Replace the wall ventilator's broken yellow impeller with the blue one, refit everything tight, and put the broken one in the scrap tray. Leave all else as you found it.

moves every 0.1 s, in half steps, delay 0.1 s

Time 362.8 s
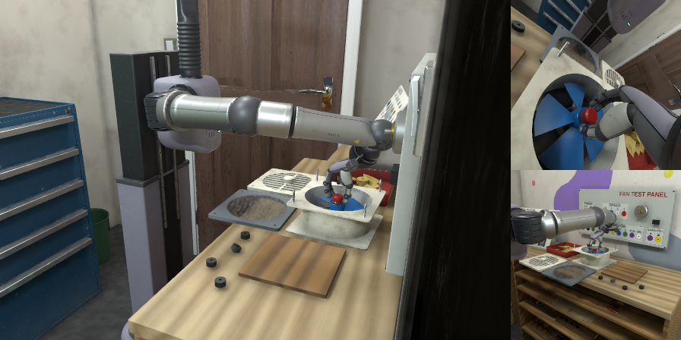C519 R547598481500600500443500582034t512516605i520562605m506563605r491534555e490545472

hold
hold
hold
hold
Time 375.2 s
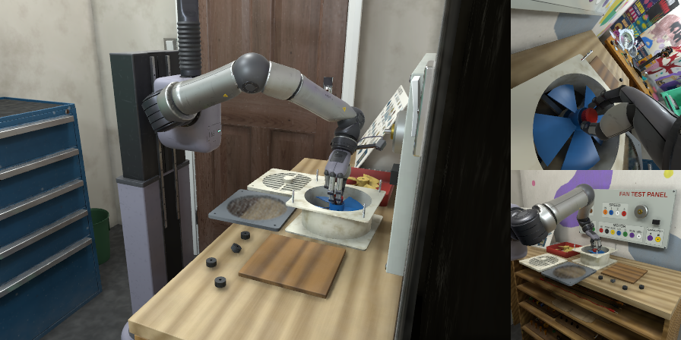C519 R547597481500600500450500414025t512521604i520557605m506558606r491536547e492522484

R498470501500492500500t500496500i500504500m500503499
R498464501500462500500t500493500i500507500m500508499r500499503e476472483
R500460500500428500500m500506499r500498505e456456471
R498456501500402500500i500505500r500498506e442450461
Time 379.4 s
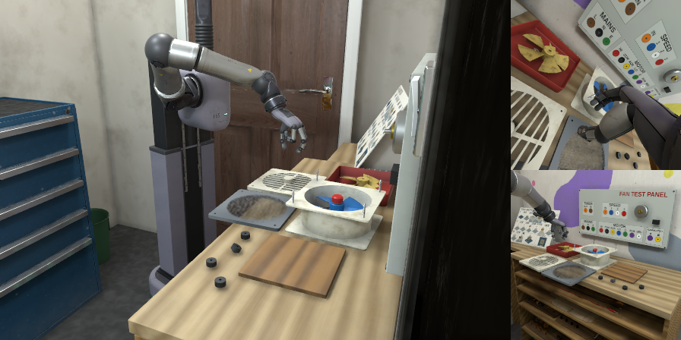C519 R521579526500600499575500434040t513513604i520566605m506566605r492533555e431513533

hold
hold
hold
hold
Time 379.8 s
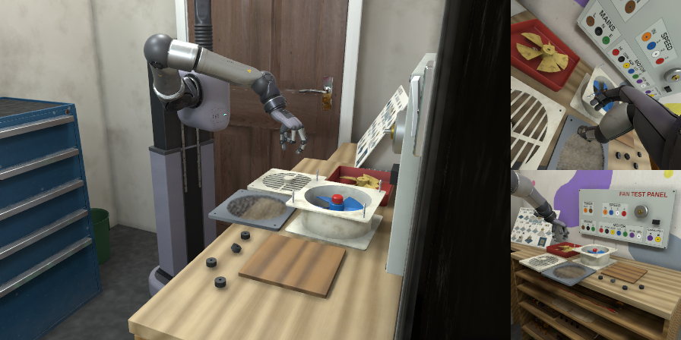C519 R521579525500600500575500434040t513513604i520566605m506566605r492533555e431513532

hold
hold
Rt508505501i501510500m500504501r500500501
Rt531521496i504528496m500520502r500501516
Rt543540483i506544485m500543496r497520540
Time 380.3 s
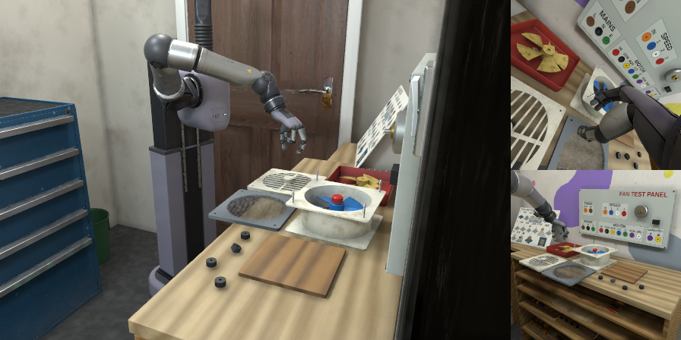C519 R521579525500600500575500434042t517515605i521571605m506568606r492533556e431513532

Rt535554469i507546474m499555482r492562541
Rt518542472i505530478m499543479r490586512
Rt501527481i503515485m499526480r492571488
Rt500509493m500511488
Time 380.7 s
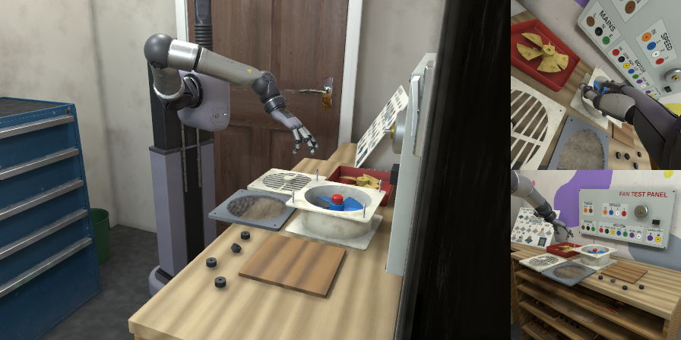C519 R521579525500600500575500434044t560566577i528620582m505625590r483602598e431513532

Rt498504498r499513487
R499500504502500499500t499502499
R496502507515506490500
R490508512533510478500
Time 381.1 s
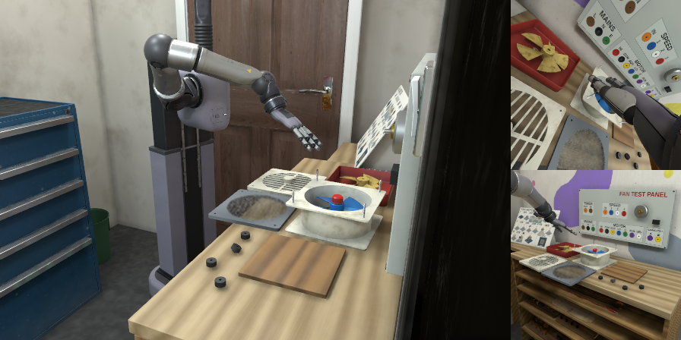C519 R521579525501600501575500434041t558573573i529622578m505631584r481623581e430514532

R483512518549516466500
R476514520558522456500
R471516521560526450500
R470518519560528448500e405582484
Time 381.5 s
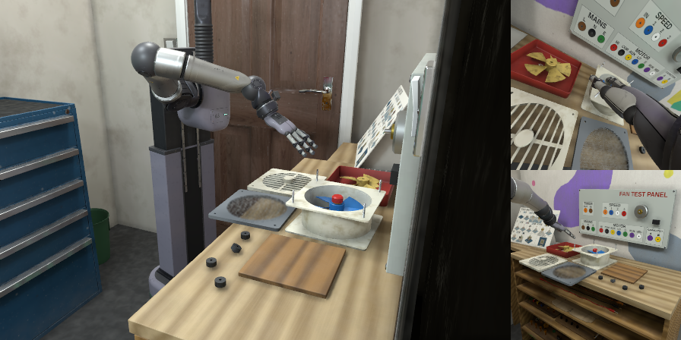C519 R518581529524593528568505427041t558573573i529622578m505631584r481623580e416523528

R466516518558532450500e405592492
R461514514556534449500
R449510504554538449500
R437506495553538450500
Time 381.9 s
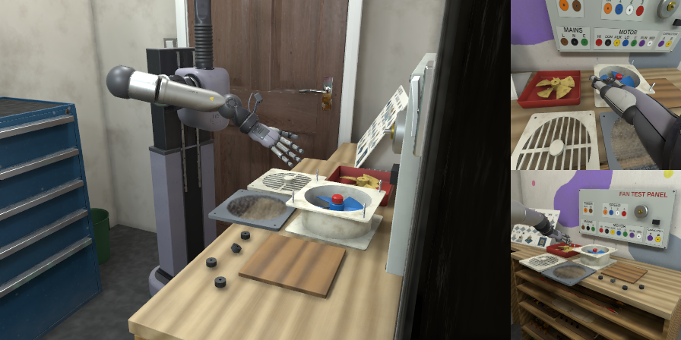C519 R513583532558565549555513417041t558573573i529622578m505631584r481623580e398540528

R417498477552538454500
R404492459547536457500
R395488444540534461500
R393486437531532465500
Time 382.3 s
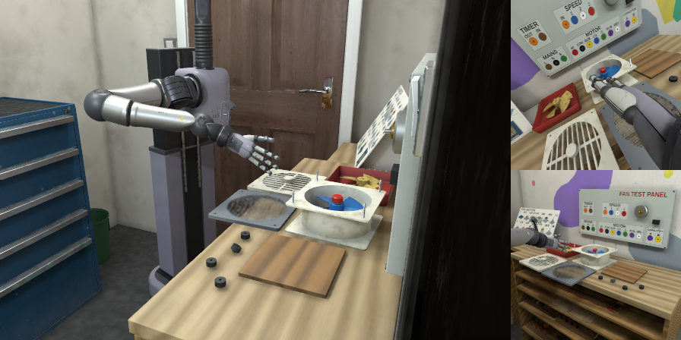C519 R499582527583529547540526412041t558573573i529622578m505631584r481623580e377556541

R392488435523534469500
R392490435518538474500
R391500438519544476500
R390514449523546475500e456524600
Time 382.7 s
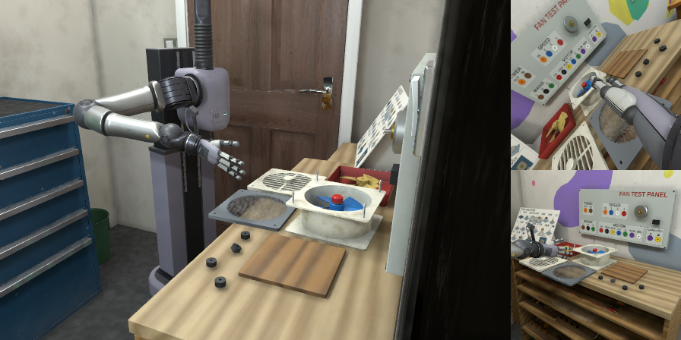C519 R479579515595506530526532409041t558573573i529622578m505631584r481623580e364562560

R403532469528546473500e465502582
R418544488531544471500e475484561
R441552504529534469500e484490543
R457554513529522464500e492494523
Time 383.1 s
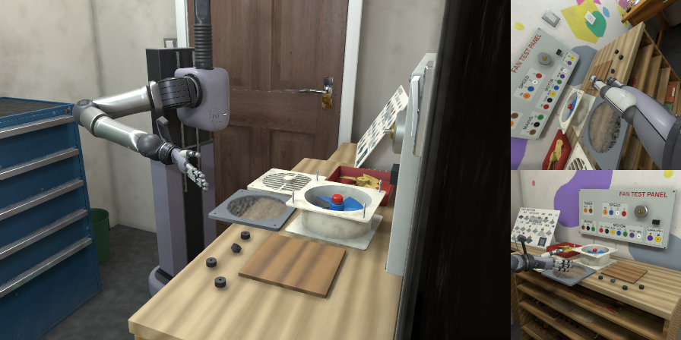C519 R462584508599487501507545411041t558573573i529622578m505631584r481623580e359562573

R469558522531508455500
R477562531535498448500
R482564534541486443500
R486558534544478440500
